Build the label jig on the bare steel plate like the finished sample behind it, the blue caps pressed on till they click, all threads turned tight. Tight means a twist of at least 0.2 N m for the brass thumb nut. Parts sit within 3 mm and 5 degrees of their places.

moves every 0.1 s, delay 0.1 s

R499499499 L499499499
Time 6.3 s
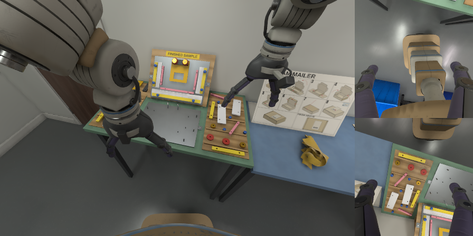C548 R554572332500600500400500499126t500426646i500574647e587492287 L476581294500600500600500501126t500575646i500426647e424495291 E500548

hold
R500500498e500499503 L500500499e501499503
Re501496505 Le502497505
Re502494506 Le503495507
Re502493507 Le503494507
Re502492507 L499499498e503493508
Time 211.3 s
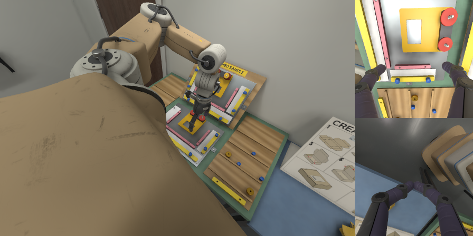C552 R592622192500600500404500529000t500493646i500506646e598530145 L524632348500600500565500576117t500567648i500433648e481540370 E566552

Lt500506499
hold
hold
L501500492t500488500i500512500
L504501484
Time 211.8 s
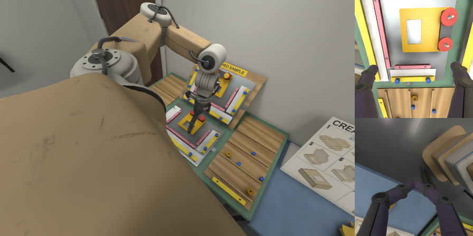C552 R592622192500600500404500529000t500493646i500506646e598530145 L525632348500600500565500576126t500575646i500427647e482540370 E566552

L509502472t500489500i500511500e527501495
L513503462501500499500t500493499i500511499e538501491
L517505451502500498500t500494500i500511500e551504484
L519506445502500498500t500494500i500511500e559503477
L519506442502500498500t500494500i500512500e564502468
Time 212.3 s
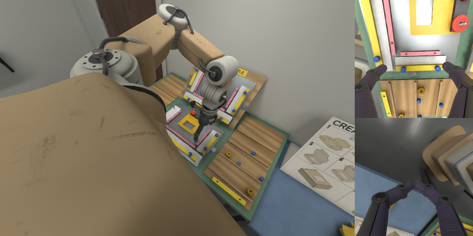C552 R592622192500600500404500529000t500493646i500506646e598530145 L531634330502600502565497576095t500558646i500447647e503541364 E566552

L519506442502500498500t500493500i500512500e563504459
L519506442502500498500t500492500i500512500e561501450
L519506443502500497500t500492500i500512500e554501445
L519506443502500497500t500492500i500512500e546504443
L518507443502500498500t500492500i500512500e539504440
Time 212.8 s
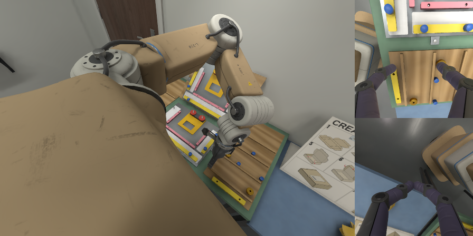C552 R592623192500600500404500529000t500493646i500506646e597531145 L541639301505600507565491575067t500547646i500464647e533543338 E566552

L516509450501500498500t500492500i500512500e528505445
L514512458501500498500t500489500i500512500e519509454
L509513471t500488500i500505500e510512469
L504511483t500488500i500505500e505509481
L501506493t500487500e502504492
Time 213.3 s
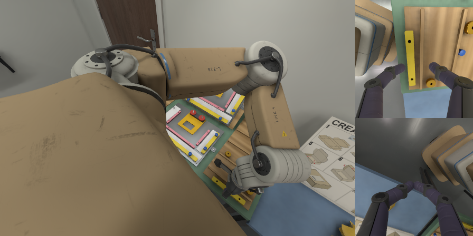C552 R592623193500600500404500529000t500493646i500506646e597531146 L549644281507599509565488575039t500533646i500478647e541546319 E566552

Lt500497499i500507498e500503498
Lt500490497i500518494
Lt500496499i500504499
Lt500490498i500509497
Lt500501501i500490503
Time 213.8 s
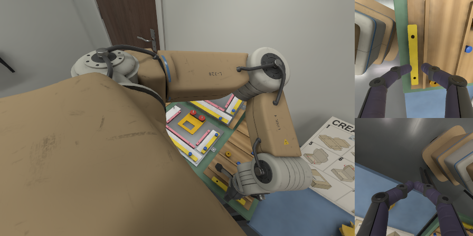C552 R592623192500600500404500529000t500493646i500506646e597530145 L549646279508599509565488575013t500519645i500490644e542547317 E566552

hold
L498499502t500504502
hold
hold
hold
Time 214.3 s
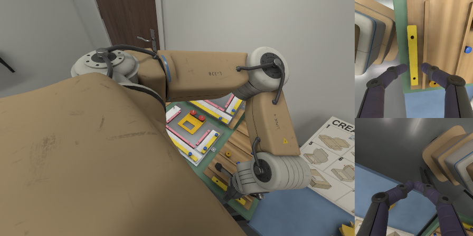C552 R592623192500600500404500529000t500493646i500506646e597530145 L549646280508599509565488575023t500520646i500481646e542547317 E566552

L499504500
L499510500501500499500
L499513500
L499513500
L499512500
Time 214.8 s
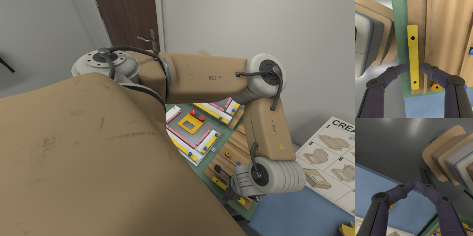C552 R592623192500600500404500529000t500493646i500506646e597530145 L549651279508599510565487575023t500520646i500481646e542551316 E566552

L498510500
L497505499
L497501497
L497500498
L498500499
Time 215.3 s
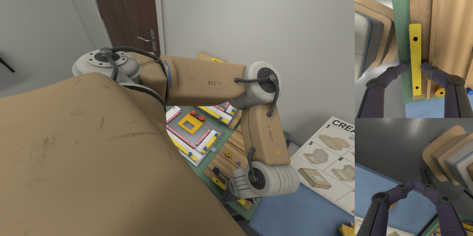C552 R592623192500600500404500529000t500493646i500506646e597530145 L549654279509599510565487575023t500521646i500481646e541553315 E566552

L499501501
L500501502
Lt500499499
L499500501
hold
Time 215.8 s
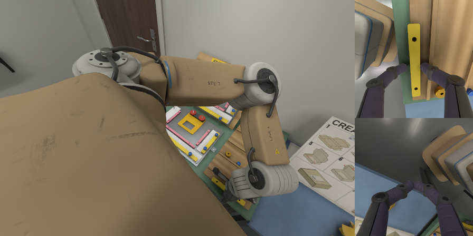C552 R592623192500600500404500529000t500493646i500506646e597530145 L549655279509599510565487575022t500519645i500481646e541554315 E566552

hold
Lt500502500i500504500
L498499501t500502501
Rt500502499 Li500504500
Li500504500
Li500504500
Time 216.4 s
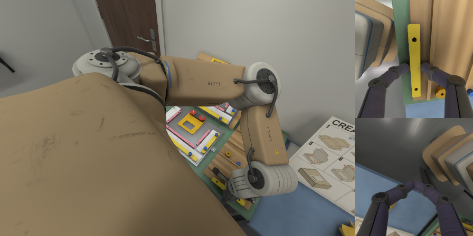C552 R592623193500600500404500529000t500493646i500506646e597530145 L549655279509599510565487575019t500520646i500484646e541554315 E566552

Li500504500
Li500505500
Lt500498500i500503499
Lt500494498i500507496
Lt500491497i500511494
L498497500
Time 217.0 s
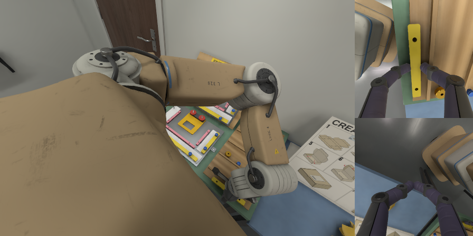C552 R592623193500600500404500529000t500493646i500506646e597530145 L549655279509599510565487575014t500519645i500488646e541554315 E566552

L498491500i500511496
L498483501500499500500
L496475507500497500500
L492472516500495500500
L484478533499490500500
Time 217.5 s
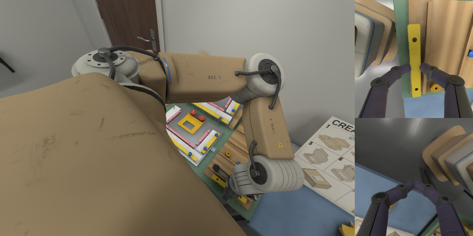C552 R592623193500600500404500529000t500493646i500506646e597530145 L547646282508599510562487578013t500518645i500488646e541548319 E566552

L478488547500485500500
L474494556500481500500e476493550
L473497559500478501500e470492551
L473499557500477501500
L473500558500475500500
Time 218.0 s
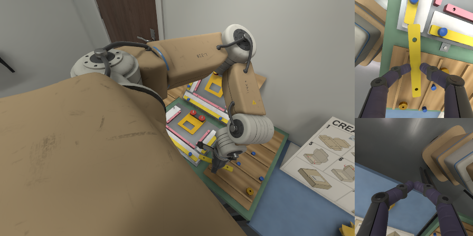C552 R592623192500600500404500529000t500493646i500506646e597530145 L537643306505599511536488592013t500518645i500488646e532544339 E566552

L472499557500474500500
L471499556500473500500
L469499555500472500500
L467499554501471500500
L464499553501471500500
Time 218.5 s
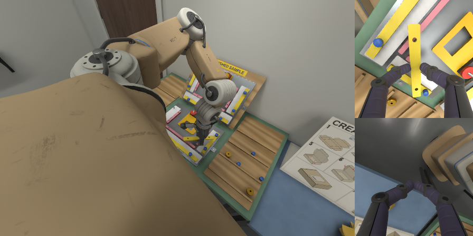C552 R592623192500600500404500529000t500493646i500506646e598530145 L522643335499599512489488599013t500518645i500488646e504542363 E566552

L462499551500473501500
L460499551500474500500
L460499550500475500500e435505502
L459499549501477500500e442505497
L458499549501478501500e451501494
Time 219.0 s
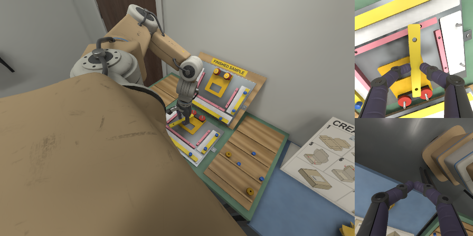C552 R593622192500600500404500529000t500493646i500506646e598531144 L503643361494599509445489583013t500518645i500488646e470542370 E566552

L463500543501482500500
L469502536501487500500
L478505525501492500500
L487506515501495500500
L494504506
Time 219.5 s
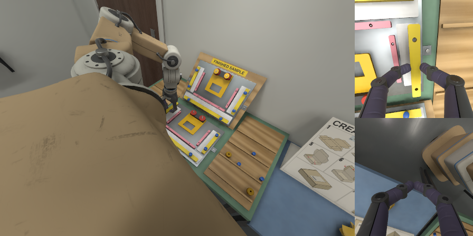C552 R593623192500600500404500529000t500493646i500506646e598531144 L487646381492599508426488566013t500518645i500488646e452542367 E566552

hold
L499498499
hold
L500499498
L501500496
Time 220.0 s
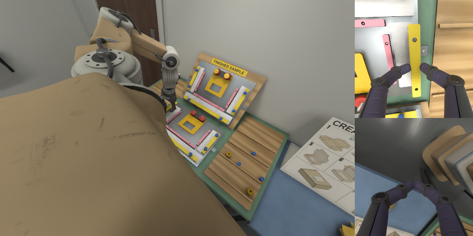C552 R593623192500600500404500529000t500493646i500506646e598531145 L486646381491599508426488566013t500518645i500488646e451542367 E566552

L501502495500500501500
L500503496
L500504498
L499504499
Rt500503499 L499504499
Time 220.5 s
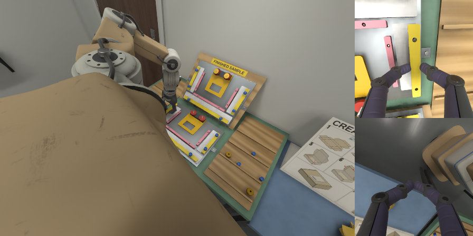C552 R593623192500600500404500529000t500493646i500506646e598531145 L487648380490599508426487566013t500518645i500488646e453543368 E566552

L500506499
L500507499
L499505499
hold
hold
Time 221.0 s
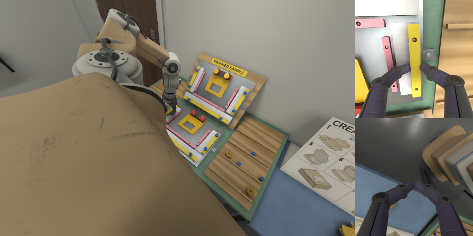C552 R593623192500600500404500529000t500493646i500506646e598531145 L487652380491599508426487566013t500518645i500488646e455544368 E566552

Rt500502499
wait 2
L500498498
L500498497
hold
L500498498
hold
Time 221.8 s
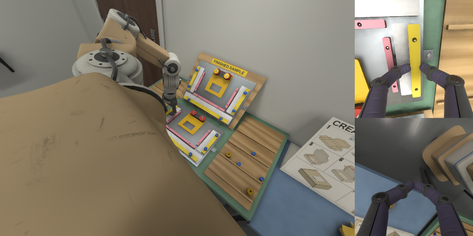C552 R593623192500600500404500529000t500493646i500506646e598531144 L487652380491599508426487566013t500518645i500488646e455544368 E566552

hold
Lt500496499i500506498
L500497499t500499500i500500501
Lt500502500i500498500
L499496499t500504500i500496500
L499490499t500504499i500496499
L500481498t500502500i500493500
L504470495t500499500
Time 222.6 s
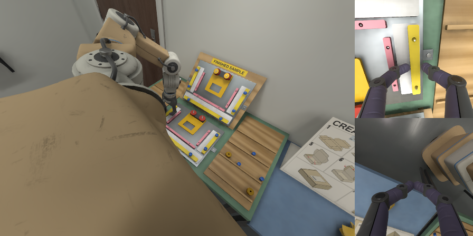C552 R593623192500600500404500529000t500493646i500506646e598531144 L487649380491599508426487566022t500523645i500484646e453543367 E566552

L506462491500500499500
L509458489499500499500t500499500i500498500
L509458488
L508470490499501500500
L506483491
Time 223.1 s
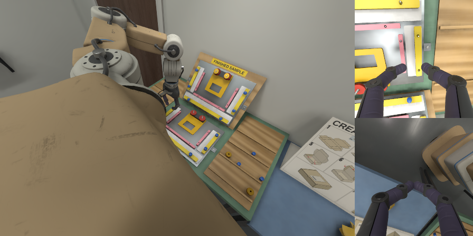C552 R593623192500600500404500529000t500493646i500506646e598531145 L490632376492599508426489566026t500521646i500479647e448540366 E566552

L505491492499500500500
L506491493
L506491493
L506492492499500499500
L505492492
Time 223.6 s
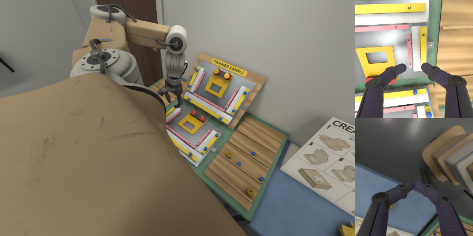C552 R593623192500600500404500529000t500493646i500506646e598531145 L494626373493599507426490567026t500521646i500479647e450540367 E566552

L505491492
L505491492
L516492482499501499500
L530494467499501498500
L540496455498502498500
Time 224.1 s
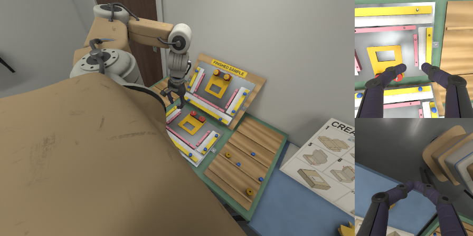C552 R593624192500600500404500529000t500493646i500506646e598531145 L498624368494600506426492567026t500521646i500479647e453539368 E566552

L542498451497502498500
L543498451497501497500
L542498451497501497500
Re501500500 L540499454e568456486
L536499459498501498500e564453481
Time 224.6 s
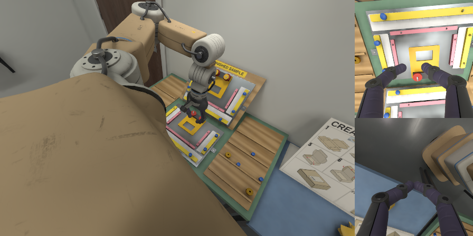C552 R593624192500600500404500529000t500493646i500506646e598531145 L522623341498600502428498570026t500521646i500479647e487536369 E566552

L529495470
L521495477499500499500
L509499487
L503499495
hold
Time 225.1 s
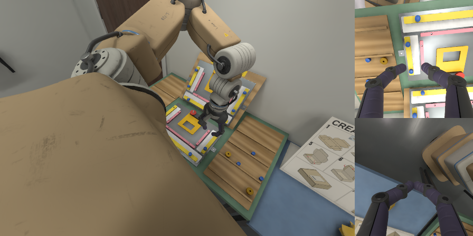C552 R592623192500600500404500529000t500493646i500506646e597530145 L532622330499600501429499570026t500521646i500479647e501525363 E566552

hold
hold
hold
B500501500
B500506504
B499514511
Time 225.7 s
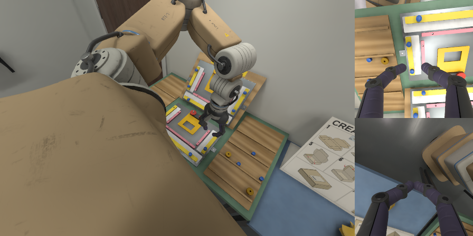C552 R592623192500600500404500529000t500493646i500506646e598530145 L533622329500600500429500570026t500521646i500479647e502525363 E566552

B498523519
B496533527
B495541533
B494549539
B494554544
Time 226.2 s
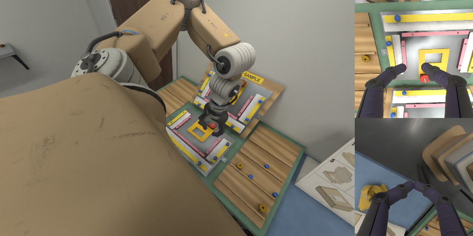C552 R592623193500600500404500529000t500493646i500506646e597530146 L532622330500600500429500570026t500521646i500479647e500526364 E566552

B493561550
B492565552
B491568555
B491569556
B491570557
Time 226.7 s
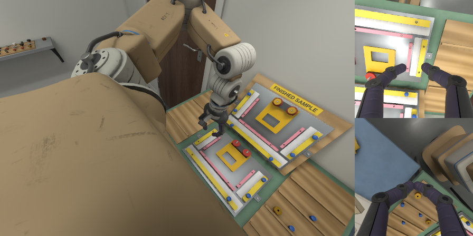C552 R592623192500600500404500529000t500493646i500506646e597530145 L532622329500600500429500570026t500521646i500479647e501525363 E566552

B491570556
B491569555
B492565552
B493561550
B493556546
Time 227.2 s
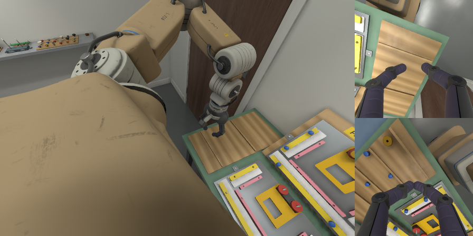C552 R592623192500600500404500529000t500493646i500506646e598530144 L533622329500600500429500570026t500521646i500479647e501525362 E566552

B494549540
B495542534
B497535528
B498525520
B499516513
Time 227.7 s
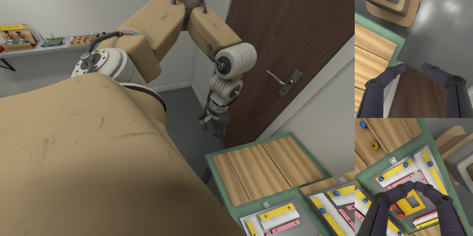C552 R593622192500600500404500529000t500493646i500506646e598530145 L533622329500600500429500570026t500521646i500479647e501525363 E566552

L500498498 B499507506
hold
hold
hold
hold
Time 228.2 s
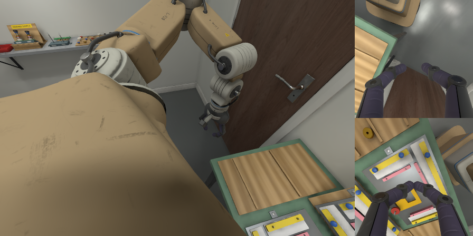C552 R592623192500600500404500529000t500493646i500506646e598530145 L533622329500600500429500570026t500521646i500479647e502525363 E566552

E499500
E488500
R499499499 E467500
E439500
E409500
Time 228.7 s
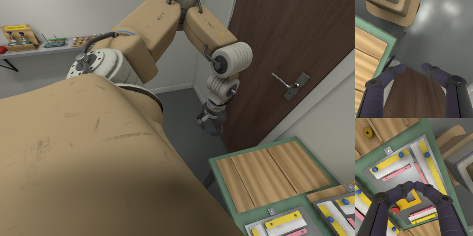C552 R594623196500600500403500525000t500493646i500506646e601530149 L529622331500600500426500567026t500521646i500479647e496525363 E564552

E381500
E357500
E339500
E329500
E323500
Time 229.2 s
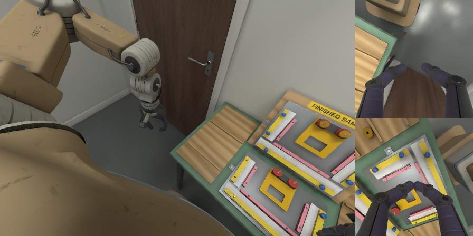C552 R598623256500600500406500466000t500493646i500506646e631530221 L469622330500600500401500513026t500521646i500479647e423525338 E529552

E325500
E335500
E353500
Rt500503499 E375500
E401500
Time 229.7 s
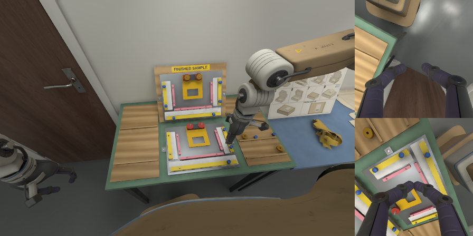C552 R544623324500600500467500406000t500493646i500506646e592530327 L405622270500600500427500432026t500521646i500479647e370525240 E478552

E431500
hold
hold
hold
Rt500502499
